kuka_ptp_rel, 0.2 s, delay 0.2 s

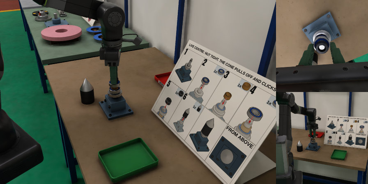R joints 22 23 88 0 69 26, 443 -229 139, 0 0 -100, -74 -67 0, 38. Torso joints 391. Base. Camera -135 -875 595, 63 58 -51, 68 -74 0

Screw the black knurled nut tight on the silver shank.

PTP_REL {A1 0.05, A2 0.17, A3 -0.10, A4 0.05, A5 -0.05, A6 -23.95}
